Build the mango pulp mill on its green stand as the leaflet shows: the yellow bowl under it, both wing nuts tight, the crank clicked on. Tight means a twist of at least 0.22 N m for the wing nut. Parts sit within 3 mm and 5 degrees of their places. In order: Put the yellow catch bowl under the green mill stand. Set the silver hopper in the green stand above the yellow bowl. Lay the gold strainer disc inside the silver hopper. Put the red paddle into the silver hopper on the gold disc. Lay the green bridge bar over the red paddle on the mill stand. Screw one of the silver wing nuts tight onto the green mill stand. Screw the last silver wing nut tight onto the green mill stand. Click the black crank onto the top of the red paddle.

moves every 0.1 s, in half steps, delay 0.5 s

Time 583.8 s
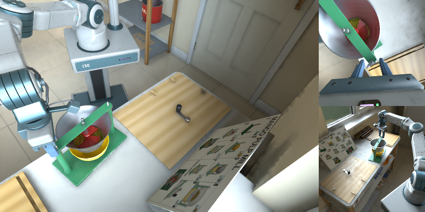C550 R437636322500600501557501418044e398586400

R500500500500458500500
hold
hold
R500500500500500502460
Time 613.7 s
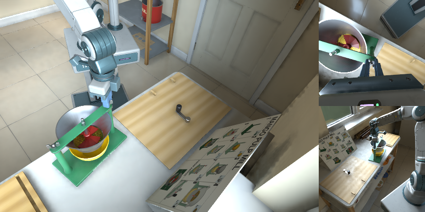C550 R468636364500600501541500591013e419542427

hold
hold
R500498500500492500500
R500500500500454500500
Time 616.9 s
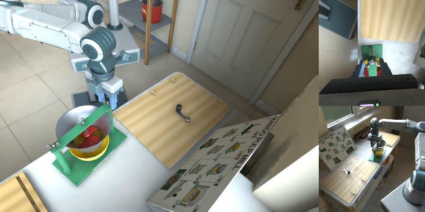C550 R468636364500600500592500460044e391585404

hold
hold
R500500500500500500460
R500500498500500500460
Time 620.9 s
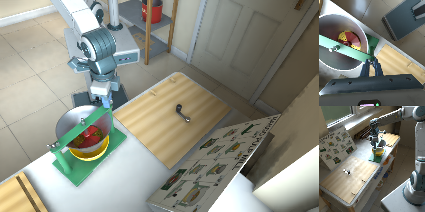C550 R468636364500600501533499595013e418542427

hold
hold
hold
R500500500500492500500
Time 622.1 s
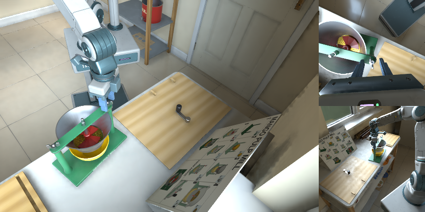C550 R468636364500600501508499600044e415545424

R498500500502390500500
R498502500502390500500
R500500500500390500500
R502500500500388500500e473540476
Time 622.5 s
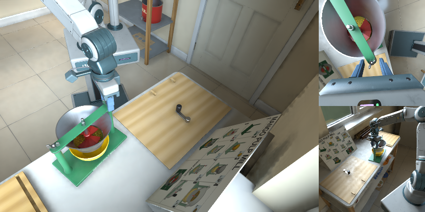C550 R469636364499600500432499573044e407550420

R500500500500388500500
R500502500502390500500
R500500502502390500500
R500500500500390500500e481544480
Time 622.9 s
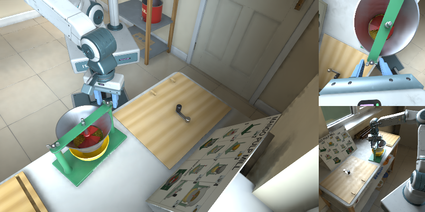C550 R468636364499600501400499509044e402557417

R500500500500388500500
R500500500500388500500
R502500500502390500500
R500500500502390500500e489542482
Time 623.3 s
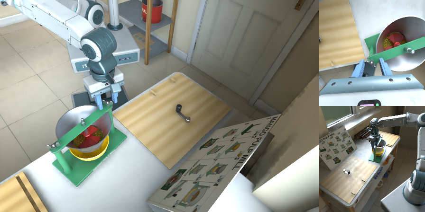C550 R468636364499600501427500432044e397565412

R500500500500388500500
R500500500500388500500
R500500502500390500500e497534486
R500502500500390500500
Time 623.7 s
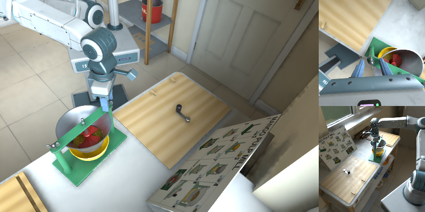C550 R468636364499600500512500401044e393575407

R500502500500388500500
R500498500500388502500e501532487
R500500500500390502500
R500500500500396500500
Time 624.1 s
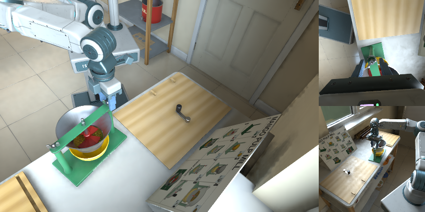C550 R469636364500600500582500442044e391583404

R500500500500434500500
R500500500
hold
R500500502500500500460
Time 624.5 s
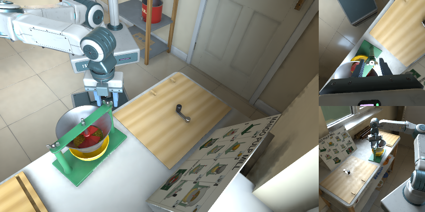C550 R468636364500600500598500522044e391590402

R500500500500500500460
R500500500500500500462
hold
R500500500500508500500
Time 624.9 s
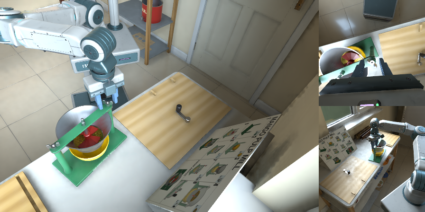C550 R468636363500600500582500558044e391592401

R500500500500548500500e500494502
R500500500500588500500
R500500500500606500500e500476508
R500500500500610500500
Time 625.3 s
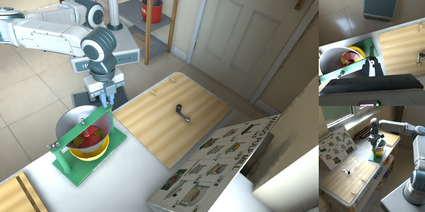C550 R468636364500600500582500558013e391591401

R500500500500612500500
R500500500500612500500e503470512
R500500500500612500500
R500500500500612500500e505470511
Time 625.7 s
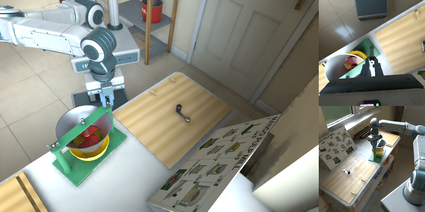C550 R468636364500600500598500517013e391588402

R500500500500612500500
R500500500500610500500
R500500500500610500500e510464516
R500500500500612502500
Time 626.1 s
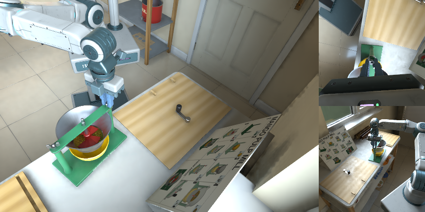C550 R468636364500600501579501439013e391581405

R500500500500612502500e515462517
R500500500499612502500
R500500500499612502500e517462518
R500500500498610500500
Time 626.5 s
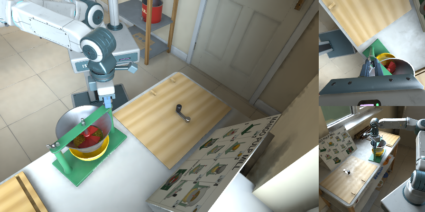C550 R468636364500600501508501400013e393573408

R500500500498610500500
R500500500499612502500
R500500500500612502500e528462520
R500500500500610500500
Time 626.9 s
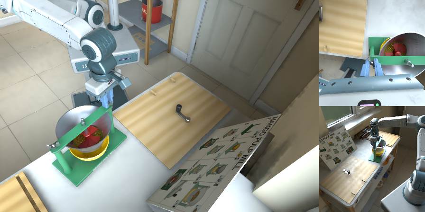C550 R468636364500600501439501421013e396567411

R500500500500610502500
R500500500500612502500e532468521
R500500500499612502500
R500500500499612502500
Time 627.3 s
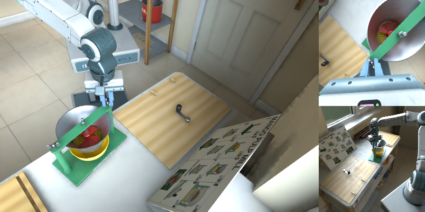C550 R468636364500600501400500503013e402557416

R500500500500612500500e532474519
R500500500500604500500
R500500500500566500500
R500500500500526502500
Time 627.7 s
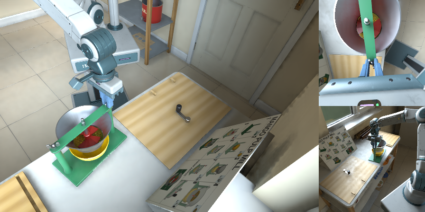C550 R468636364500600501427500569013e407551420

hold
hold
R500500500500504500531
hold
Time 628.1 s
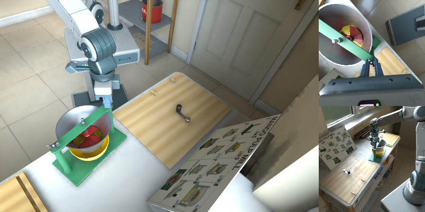C550 R469636364500600500505500600013e415545425

hold
hold
hold
hold
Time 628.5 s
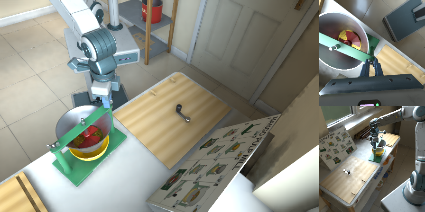C550 R469636364500600501510499600022e415545425

R502474501
R511454501500498502500
R535470510500490508500
R562502515500482515500
R576524516500480516500
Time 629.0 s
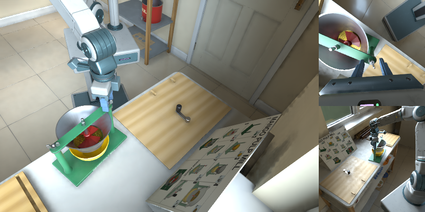C550 R469636364500600501511499599044e415545425

R581532517500482515500e560528462
R579536517496478517500e567530464
R581536517493474522500e577528472
R585536518491472523500e587532476
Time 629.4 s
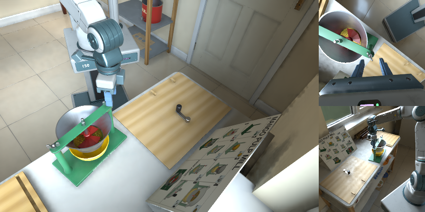C550 R476631365494600500504500600044e421544425

R589538517491472523504e592538479
R589540518491474521500
R592540520493474520500
R591540518493474520497
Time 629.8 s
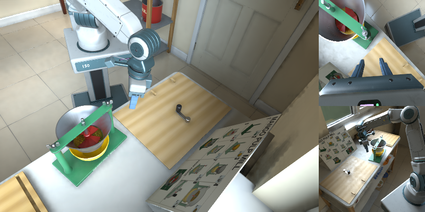C550 R493639369480598496487501599044e436550417

R591540516493472522500
R588538515491472523500
R582534514491472521500
R576530514492476518500
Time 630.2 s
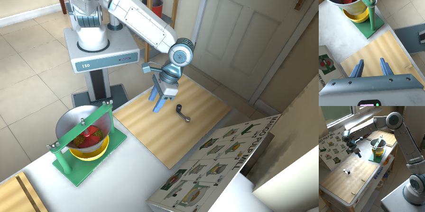C550 R510646373468594486469503595048e452556414

R571530513493482514500
R563528511494486510500
R550522510494488508500
R528512505
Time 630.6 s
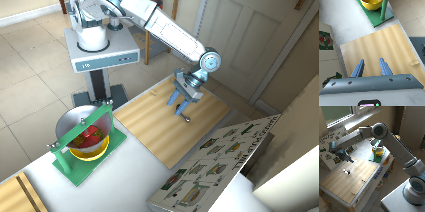C550 R530655376457586474450501587045e474569415

R511504501
hold
hold
hold
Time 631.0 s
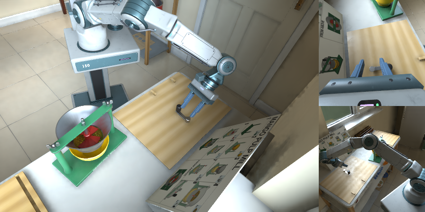C550 R545661379452580463438499579045e493583421

hold
hold
hold
R499520502500498500500
R497540505
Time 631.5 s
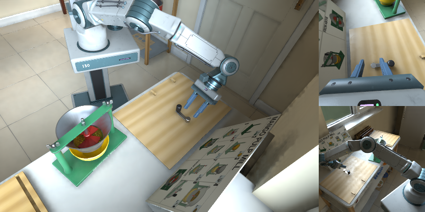C550 R547662379452579462438500578045e495584422

R499548504
R500542502e504526493
R500538502e502524493
R498534500e500520494
R500520500
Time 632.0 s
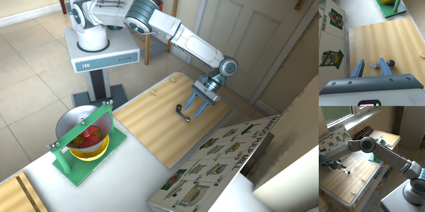C550 R546664380452579462437500578045e495585422

R500508500
hold
hold
R500500500500500500460
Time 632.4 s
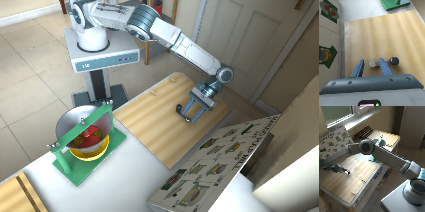C550 R546674380452579462437500578045e496591420

R500498500500500500460
R500498500500500500464
hold
hold
hold
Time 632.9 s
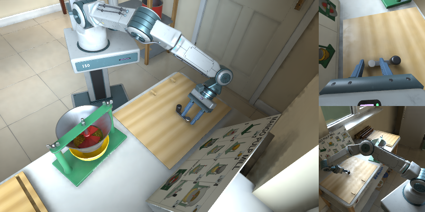C550 R546676380452579462437500578045e496592420

R493478498500498500500
R486454493500494500500
R469442485500482498500
R455444478500470500500
R446444475500464500500
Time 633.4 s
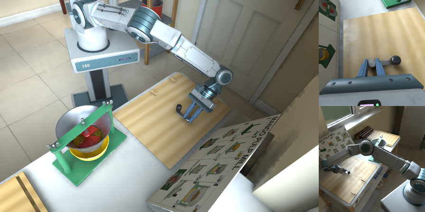C550 R546675380452579462437500578021e496592420

R444444475500462500500
R442448476500466502500
R442452476500470502500
R444458475500468500500
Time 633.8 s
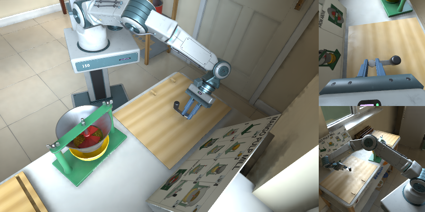C550 R540665377458579456427500569021e488579418

R444462475500466500500
R442462474500464500500e414446512
R437460471502462500500
R433460472502462500500
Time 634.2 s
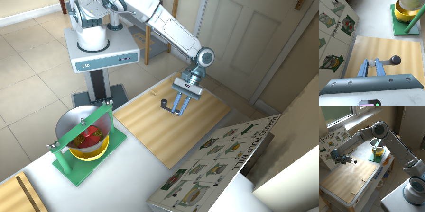C550 R528653371471579446412500548021e471562418

R435460473500464500500
R435460473499464502500
R435460473500464502500
R433460474500464500500
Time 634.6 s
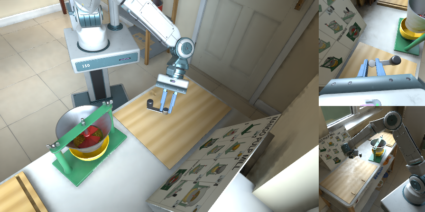C550 R517646366485579441403500526021e458553420

R435460473500464500500
R436460475500462500500e425480536
R436462475502462500500e418492527
R438466475500464500500e411506515
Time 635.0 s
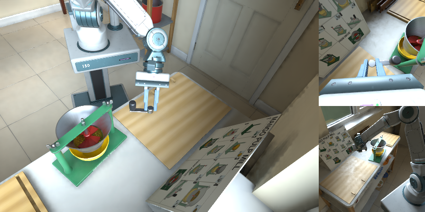C550 R501636360503579439400500494021e436540430

R442470476500464500500e399522499
R438474477500466500500e385540488
R431480474500466500500e376558482
R427484473500466500500
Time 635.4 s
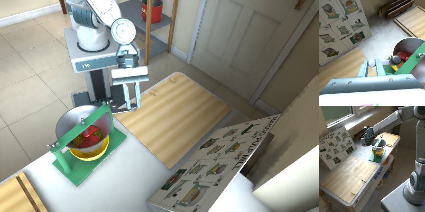C550 R487628354520580443406500467021e419535438

R425488474500464500500
R425492474498462500500
R430496475500464500500
R450508482500474500500
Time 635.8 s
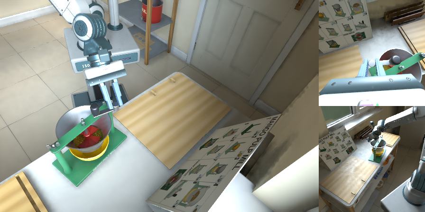C550 R476622350532579449415500447021e402540437

R473520490500486500500
R489516497
R496506499498498500500
R500500500
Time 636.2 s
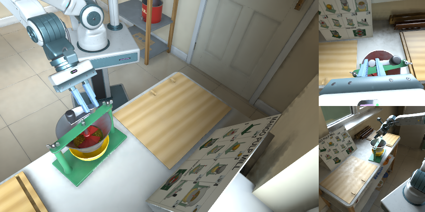C550 R459620344545579459433500426021e376558432

hold
hold
hold
R500500500
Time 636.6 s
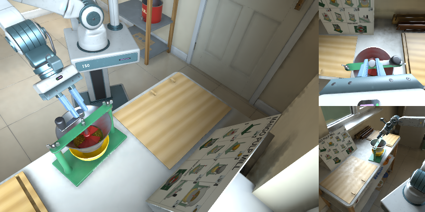C550 R454623342549579464440501420021e368569430

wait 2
R500512498502500501500
R500524498
R501526498502500500500
R500524500
R499524502
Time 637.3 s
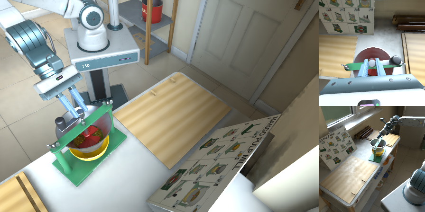C550 R454623342549579463440500420021e368569430

R500522500
R500512500
hold
hold
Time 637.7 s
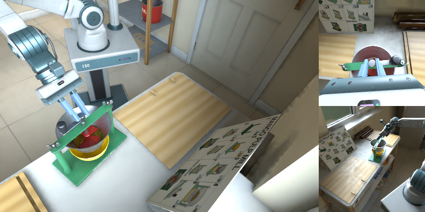C550 R454627342549580465440501420021e368571429

R500504500
R500500500
R500496500
R500492500
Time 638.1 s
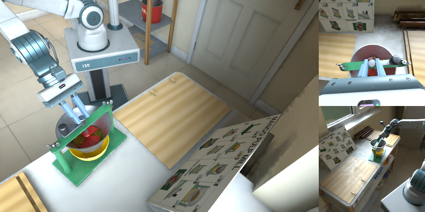C550 R454630342549579464440501420021e368572428

R500492500
hold
hold
hold
hold
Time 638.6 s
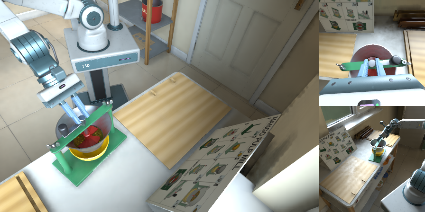C550 R454630342549580465440501420021e368572428

R500502500
R500506500
R500506502
hold
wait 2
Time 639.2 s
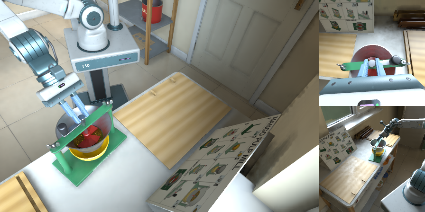C550 R454629341549580465440501420021e368572428

R500500500500500500525
hold
hold
hold
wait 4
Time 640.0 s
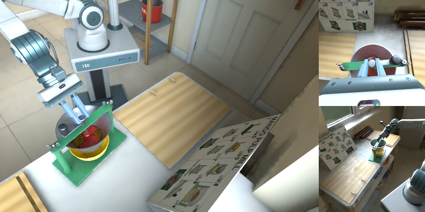C550 R454630342549580464440501420021e368572428

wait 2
R500478500
R500454500500500500505
R503432503500500498500
R507420504497500495519
R513412509490500486500
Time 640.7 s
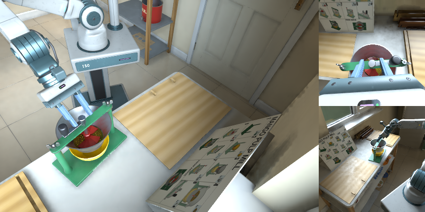C550 R454630342549580464440501420046e368572428

R516414513484500479510
R511430512485500481500
R511450510490500486500
R507474504
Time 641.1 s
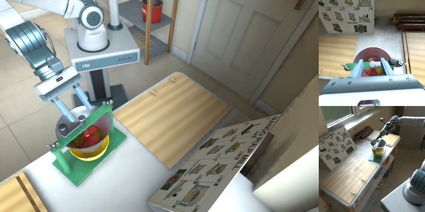C550 R454621342550579464440501420051e368569430

R502492501497498497500
hold
R500500500500500500500
hold
